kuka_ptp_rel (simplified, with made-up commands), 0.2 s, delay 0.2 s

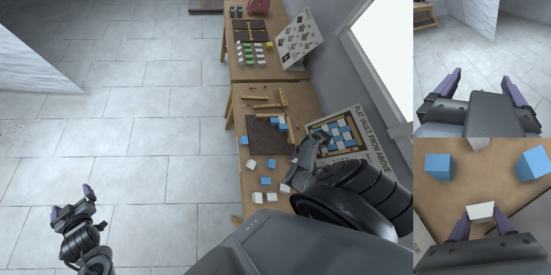R joints -6 16 73 61 27 -100 -41, 14 -619 36, -20 38 -90, 88 47 0, 53. L joints -21 25 5 130 10 -50 13, 484 392 356, 86 25 -44, 20 -97 -17, 94. Torso joints 578. Base. Head -36 69. Camera 205 -33 926, 29 -21 -93, -59 -81 0

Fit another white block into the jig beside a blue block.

R: PTP_REL {A1 0.03, A2 -4.13, A3 3.07, A4 7.01, A5 0.92, A6 2.53, A7 -2.81}
R: GRIP(43.0)
L: PTP_REL {A1 -0.08, A2 0.02, A3 0.07, A4 0.04, A5 -0.06, A6 0.00, A7 0.05}
